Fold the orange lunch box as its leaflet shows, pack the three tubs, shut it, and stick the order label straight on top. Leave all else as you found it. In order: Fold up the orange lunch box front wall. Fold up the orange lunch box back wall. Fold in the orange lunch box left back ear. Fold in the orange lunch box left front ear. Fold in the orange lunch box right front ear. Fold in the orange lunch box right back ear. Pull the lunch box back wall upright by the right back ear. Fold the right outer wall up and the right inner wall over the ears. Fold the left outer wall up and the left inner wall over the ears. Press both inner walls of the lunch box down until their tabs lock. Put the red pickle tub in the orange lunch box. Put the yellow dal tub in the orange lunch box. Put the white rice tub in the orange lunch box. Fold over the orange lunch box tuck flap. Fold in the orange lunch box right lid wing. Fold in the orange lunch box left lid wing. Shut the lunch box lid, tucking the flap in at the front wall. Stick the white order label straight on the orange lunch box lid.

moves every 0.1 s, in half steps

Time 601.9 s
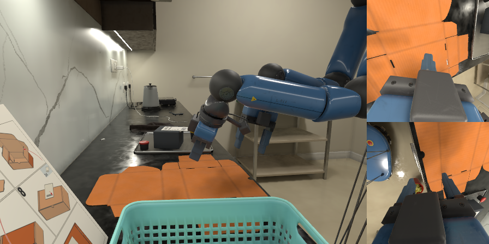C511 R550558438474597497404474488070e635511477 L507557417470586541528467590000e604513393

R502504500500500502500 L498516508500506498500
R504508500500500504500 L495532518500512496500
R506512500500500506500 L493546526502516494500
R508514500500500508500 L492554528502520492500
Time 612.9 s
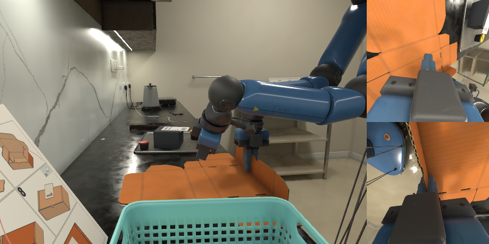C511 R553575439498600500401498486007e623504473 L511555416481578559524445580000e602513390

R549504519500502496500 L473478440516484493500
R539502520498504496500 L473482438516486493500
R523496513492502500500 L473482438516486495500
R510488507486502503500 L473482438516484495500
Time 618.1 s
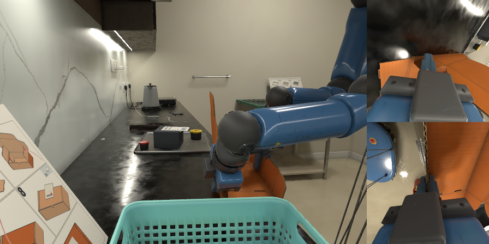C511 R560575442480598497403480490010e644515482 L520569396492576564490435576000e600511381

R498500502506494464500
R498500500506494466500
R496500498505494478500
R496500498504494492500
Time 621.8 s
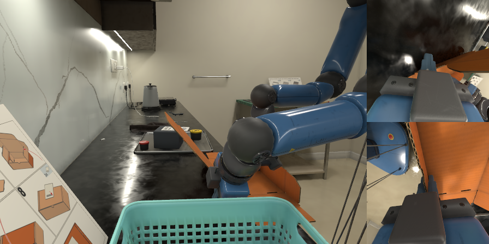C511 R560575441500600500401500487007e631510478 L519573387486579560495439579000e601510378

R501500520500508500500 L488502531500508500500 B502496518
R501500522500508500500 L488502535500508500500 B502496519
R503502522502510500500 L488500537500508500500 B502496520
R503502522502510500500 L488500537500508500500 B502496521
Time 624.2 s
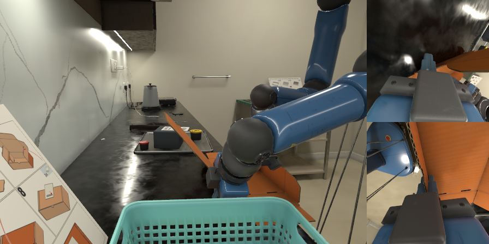C511 R560575441500600500401500487007e624517489 L520573387486578561495438579000e598498376

R500500506 L497502512500502500500 B501499507
R500500504 L498502508 B501499505
R500500500500502500500 L500502504498502500500
hold
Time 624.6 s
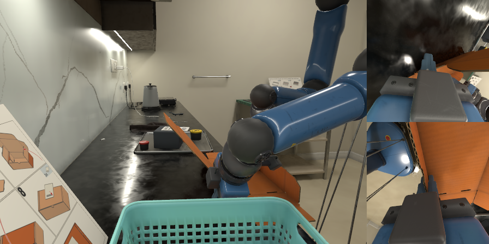C511 R560575441500600500401500487007e624518490 L519573387486579560495439579000e598497376

hold
hold
hold
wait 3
L522504495498496502500
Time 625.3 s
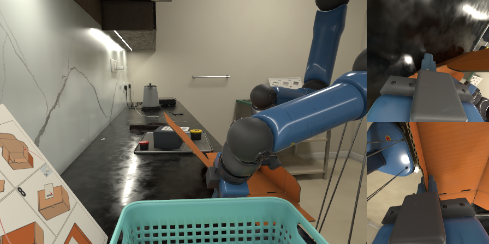C511 R560575441499600500401499487007e624518490 L520573387486579560495439579000e598497376

L543504490494494502500
L558500493488494503500
R498500498500506500500 L564492502484496505500
L567490518482496505500
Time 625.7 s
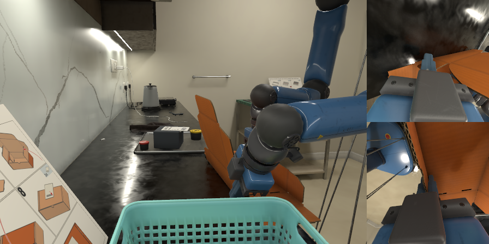C511 R560575441500600501401500486007e624517489 L531570386480584551493447584000e615510381

L558488537478496507500
L543484554476496507500
L528486570476498503500
L510494569476498501500
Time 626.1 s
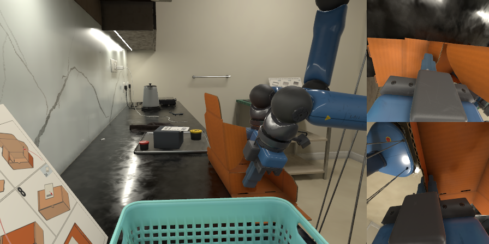C511 R560575441500600499401500489007e624518490 L540567398476590536492462592000e632517391

L495504562476498501500
L481512553480498501500
L472516542486498501500
L466516530
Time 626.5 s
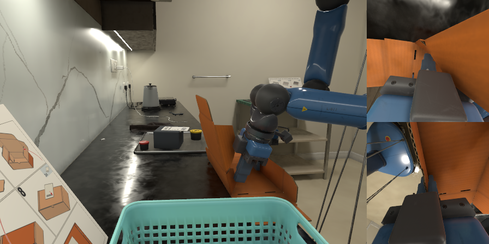C511 R560575441499600500401499489007e624517490 L535570408475594523491474596000e631517395

L469518520498500500500
L475516513
L486510505
L502494496
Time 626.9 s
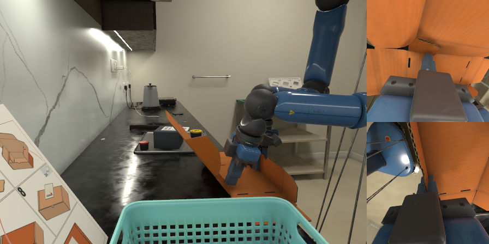C511 R560575441499600500401499489007e624517489 L531573411475594523491474596000e626515396

L527478483
L538472468504502500500
L531472456512502499500
L513470447518502499500
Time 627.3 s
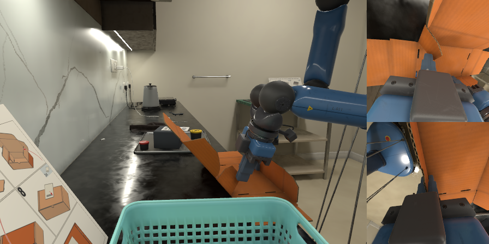C511 R560575441499600500401499488007e624517489 L538567403475593529492468595000e631517394

L491468441520502499500
L505464446512502499500
L549462457494500500500
L585470477482498499500
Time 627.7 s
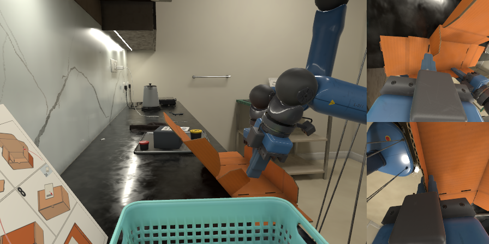C511 R559575441500600500401500488007e624517489 L541560393476591533492464593000e633517391

L600480496480498501500
L604490510478498501500
L601494514478496499500
L585516513478496499500
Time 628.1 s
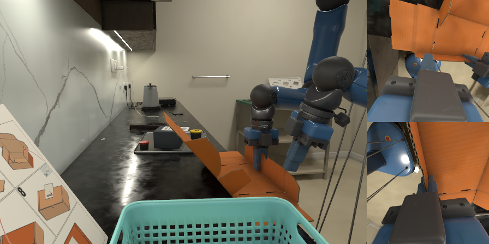C511 R560575441499600500401499488007e624517489 L563556393475595518490479597000e654520396

L558552507478498499500
L526556499482498499500
L496530494
L472508490496508500500
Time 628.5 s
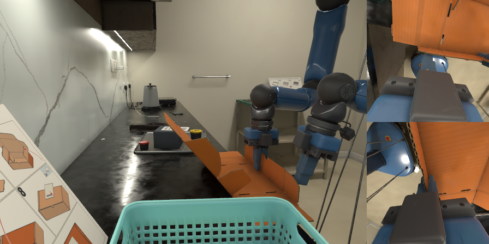C511 R560575441499600500401499488007e624517489 L569566393475597506489491599000e664520396

L457500488494520502500
L450500493494528502500
L444500507492530502500
L446500527492530504500
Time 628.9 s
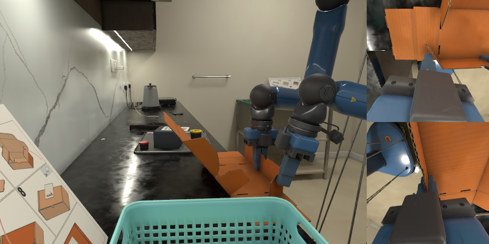C511 R560575441499600500401499489007e624517489 L558566394475597506510497599000e653520395

L457500546492530504500
L473500555492530502500
L489500553492530502500
L501500548494530502500
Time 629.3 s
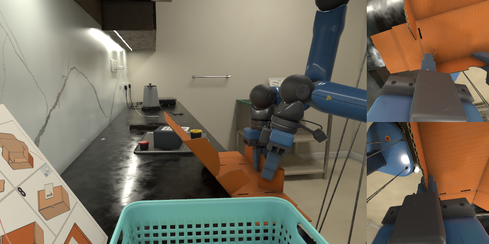C511 R560575441500600500401500488007e624517489 L553566405475597505533504594000e647520396

L510498541494530502500
L516500535494532502500
L518500529494530502500
L519500521494522502500
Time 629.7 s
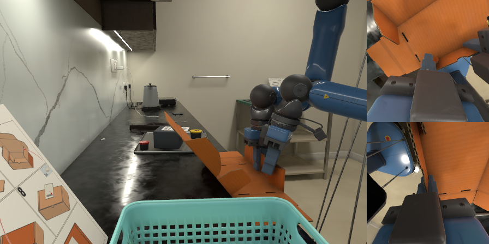C511 R560575441500600500401500488007e624517490 L556566412475597506552508585000e649520396

L517500513
L504496500500504500500
L485490481
L476472463
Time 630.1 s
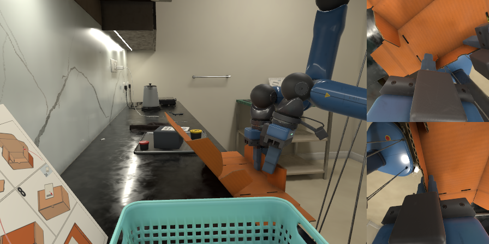C511 R560575441499600500401499487007e624517490 L555564410475597506557510582000e649520396

L480450455
L494450470498512496524
L508470498493536490500
L519490517491550485500
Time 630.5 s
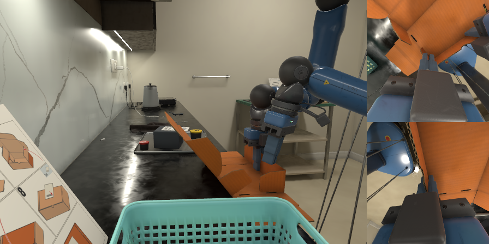C511 R560575441499600500401499488007e624517489 L555556406481598507571509570012e644519396

L523500523489556485500
L525502525489558485500
L525504525489556485500
L525504525491554485500
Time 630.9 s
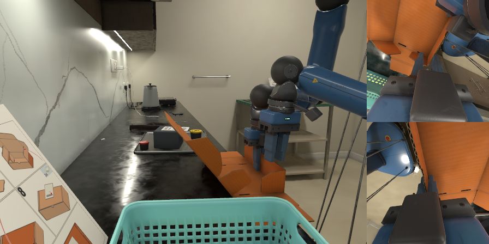C511 R560575441499600500401499488007e624517489 L561557412494600503594504533024e641519398

L523504523493548486500
L515514515495534490500
L508532506496516496500
L502540500498504500491
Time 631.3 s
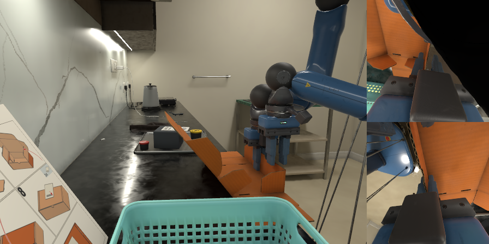C511 R560575441499600500401499488007e624517489 L563562414501600500599499512024e640519399

L500534500
L500520500502500500476
hold
hold
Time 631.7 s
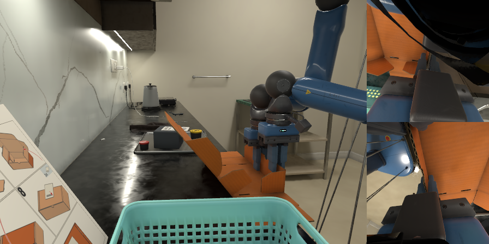C511 R560575441499600500401499488007e624517489 L563565414501600501599499512013e640519398

hold
hold
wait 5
L504498502
L506496502
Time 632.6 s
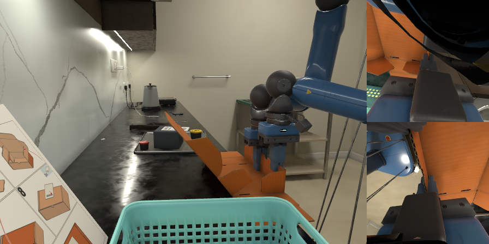C511 R560575441500600500401500487007e624517490 L563565414500600501599500513003e641519398

L508494504
hold
L506496502
L504496502
hold
R496502500502502500515
hold
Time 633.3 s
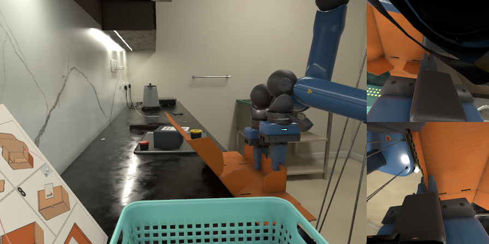C511 R560575441499600500401499487007e624518490 L564565414500600500599500513003e641519398

hold
hold
hold
hold
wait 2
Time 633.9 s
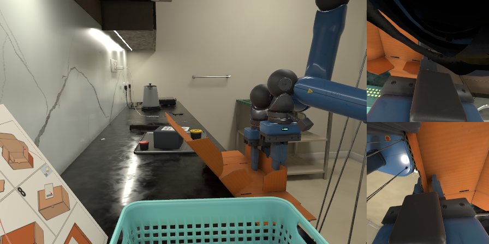C511 R560575441499600500401499487022e624517490 L564565415500600501599500513003e642519398

R500496500500502500500
R500474498498508502500
R500448500496516504500
R500426502494522508500
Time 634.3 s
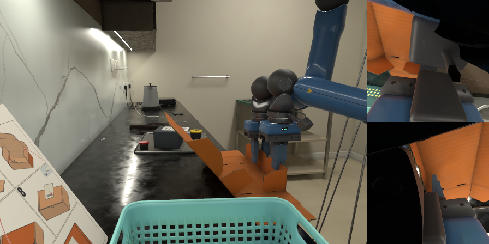C511 R560567441497600498400497496022e624518490 L564565415500600501599500512003e641519398

R499418510491526510500
R506444540491528512500
R512478575491530512478
R515498593489530509500
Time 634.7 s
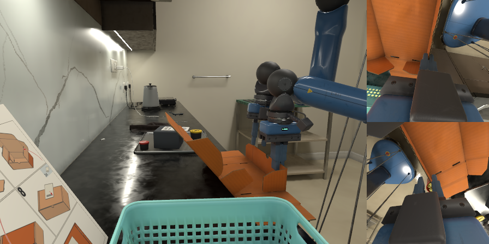C511 R561557452487599492402489518022e632519497 L564565415500600501599500512003e641519398

R515508595489528509500
R512532573491528512500
R505552546493530512500
R491538522494528506500
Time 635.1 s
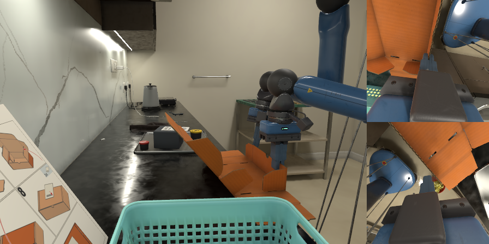C511 R563565466478597489410484540000e647520505 L564564415500600501599500512003e641519398

R476514507494524500500
R458502500494522498500
R446502497496524498500
R445500487496526498500
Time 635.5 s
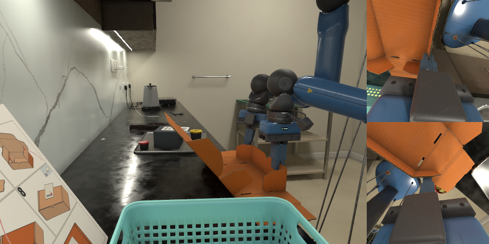C511 R555566466477597489417487555000e642520503 L564564415500600501599500513003e641519398

R449500473494526498500
R464500456494524498500
R477500443494524498500
R495500440492526498500
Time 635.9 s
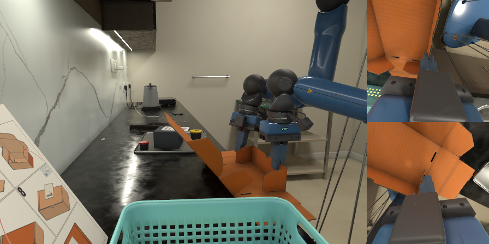C511 R546566456477597489431492572000e631519498 L564565415500600501599500513003e641519398

R513500445492526498500
R520500457494524498500
R522500467494524498500
R523500475492526496500
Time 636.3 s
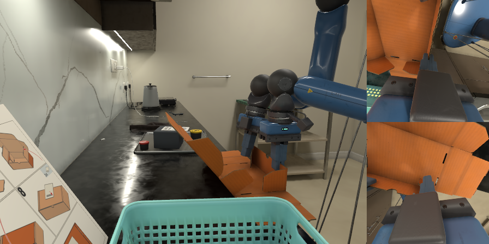C511 R550566447477597489447497585000e630519496 L564565415500600501599500512003e642519398

R527500481494524496500
R525500487496514498500
R514498495
R487492511
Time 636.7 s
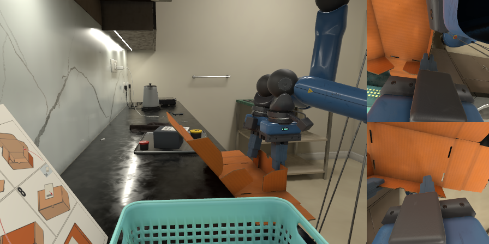C511 R554566445477597489455499589000e632519497 L565565415500600501599499511003e642519398

R462482526
R462460534
R474446539498500498500
R470466542483508489500
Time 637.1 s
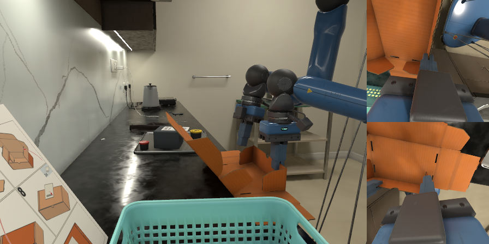C511 R547558452478597488454501589000e629519496 L564565415500600501599500512003e641519398

R459496544465514478500
R451508545457516474500
R449506547457518474500
R449506547457518474500
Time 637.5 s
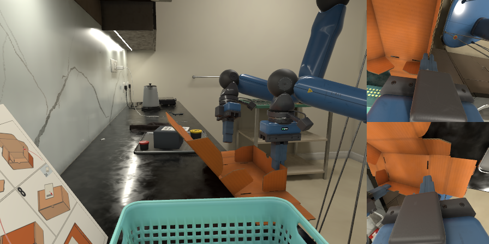C511 R538558462493592461469535588000e619517499 L564564415500600501599500512003e641519398

R447506545457516474500
R436514538463514478500
R424524532473512484500
R421532518484508491500
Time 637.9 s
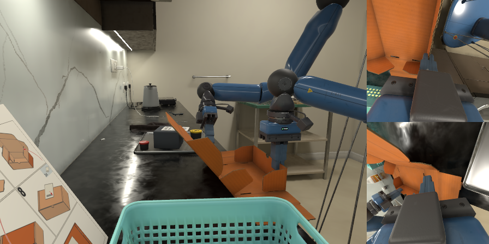C511 R521563471502577436487564576000e602511504 L564564415500600501599500512003e641519398

R422540504
R441546475
R471548438
R503538444506500502500
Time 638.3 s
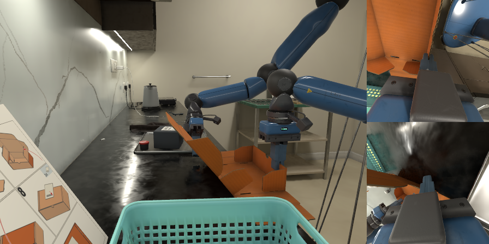C511 R511572463502576435488565575000e585501503 L564565415500600501599500512003e641519398

R529518482508502504500
R546498507512502509500
R561488511515502511500
R568484502517504511500 L498498504500496502500
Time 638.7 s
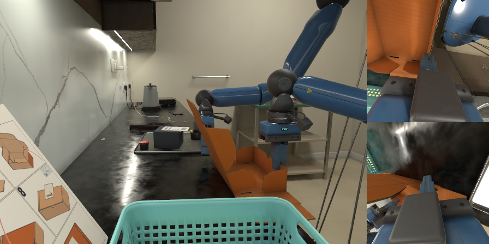C511 R520570464495582442486557581000e599510501 L565565415501600500599499511003e641519398

R569482482521504511500
R560478463523504511500 L498500500
R549484447525504511500
R534492438524502509500
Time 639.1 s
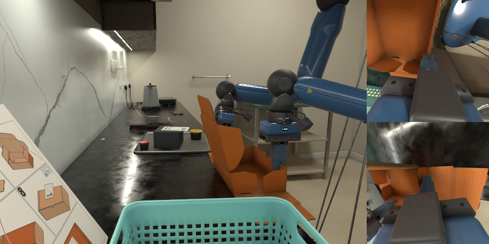C511 R532567455486590459485539591000e617517498 L564565415500600500599500512003e641519398

R515502439524502505500
R501510444520502505500
R487516449514502505500
R478520459508500502500
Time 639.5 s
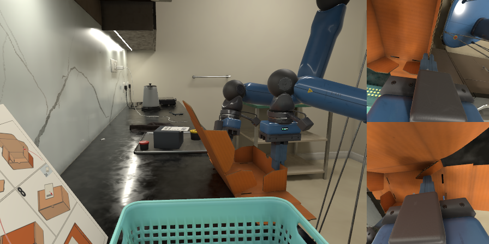C511 R531569443482594471485526595000e616516492 L564565415500600500599500513003e642519398

R478520471504500500500 L500500500
R479518481
R485510489
R498502500
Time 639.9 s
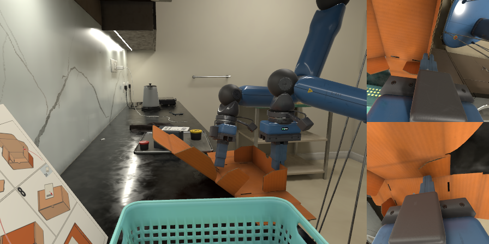C511 R527572440482595473485525596000e611514489 L564564415500600501599500513003e642519398

R515484517
R526472534498500500500
R521470547490498497500
R505470554482496495500
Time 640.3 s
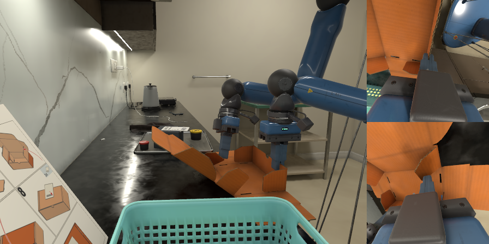C511 R531567446483594469485528595000e616516493 L564565415500600501599500513003e642519398

R481468555478496493500
R471470548482490495500
R482478527498468500500
R498484508512448507500
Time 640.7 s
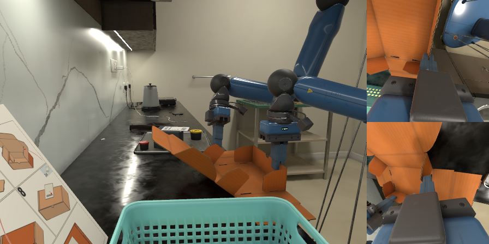C511 R528561456492591459469537588000e612515496 L564565415500600501599500513003e642519398

R504486500518440509500
R504490500518446509500
R502494500510470505500
hold
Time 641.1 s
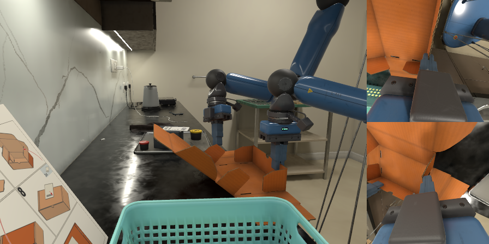C511 R528559456499594466442527577000e606513494 L564565415500600501599500512003e642519398

R500498500
R500498500500500500500
R500498498504492502540
R500496498510468507540
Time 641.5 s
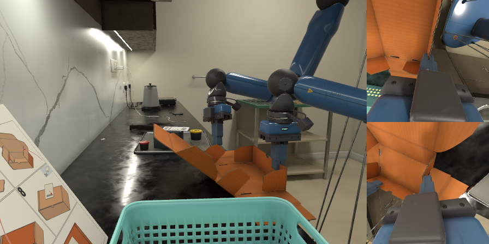C511 R528559456499594467440526575000e606513494 L564565415500600501599500513003e642519398

R500492496516448509540
R500490494518440509540
R500490494520438509540
R500490496520440509540
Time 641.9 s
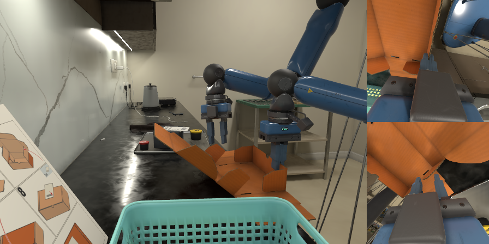C511 R528557455504598483409511540041e601510490 L564565415500600501599500512003e642519398

R498488494517440511532
R498490494517438511500
R496490494518442509500
R498492496514456507500
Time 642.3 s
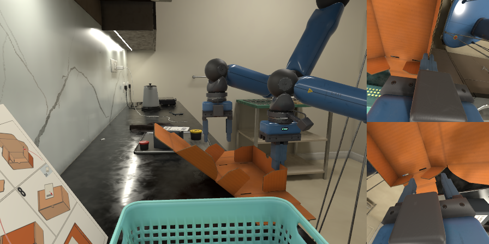C511 R528555454502600497400502497065e600508486 L564565415500600501599500512003e642519398

R500496498510470505500
R500498500506484502500
hold
hold
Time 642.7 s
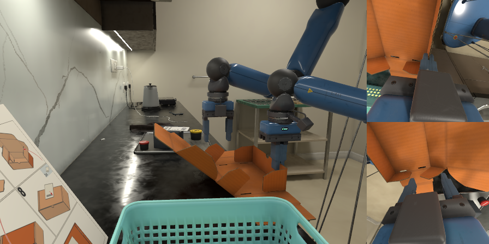C511 R528554454500600501401500487065e600508485 L564565415500600501599500512003e642519398

R496516500
R496530500
R506524502
R520510503
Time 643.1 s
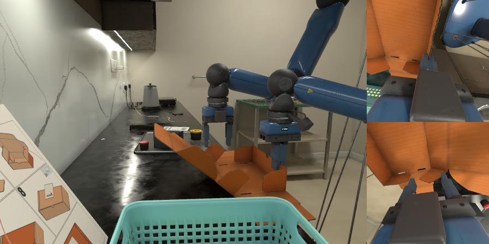C511 R528559454500600501401501487065e600509485 L564565415500600501599500512003e642519398

R532504504
R538502506
R540506506
R540512506
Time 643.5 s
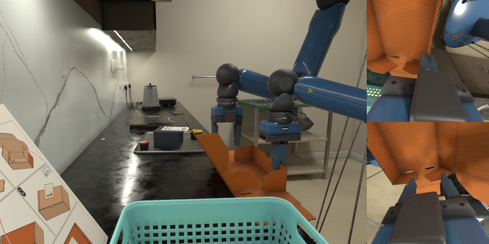C511 R536559455499600501401499487065e607512487 L564565415500600500599500513003e642519398

R538522506
R534528504500500498487
R522526501
R510520497500498496489
